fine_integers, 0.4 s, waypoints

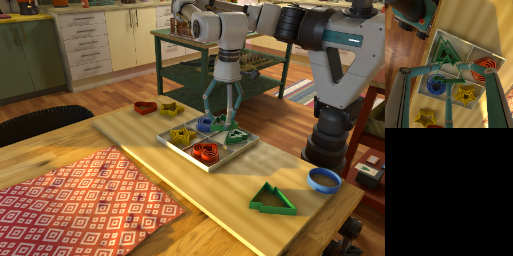R 400 -167 79, 1 0 -100, 100 -2 1, 54, tips 0 -33 199, 29 17 199, -29 16 199. Base. Camera 946 400 503, -52 -70 -50, -81 59 1
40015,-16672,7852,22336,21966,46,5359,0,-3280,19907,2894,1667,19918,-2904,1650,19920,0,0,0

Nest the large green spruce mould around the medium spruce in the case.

37308,-13466,7143,20814,23551,90,3868,0,-2716,19828,2084,1184,19756,-2090,1160,19765,7,-1,1
